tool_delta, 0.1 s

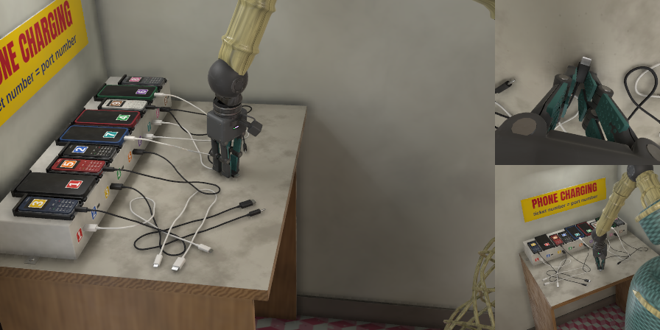R -82 781 1281, -8 99 7, -68 0 -73, 15. Base. Camera 802, -2 52 85, 100 4 0

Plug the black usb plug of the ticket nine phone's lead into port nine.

R498500490500500500485 B500500500
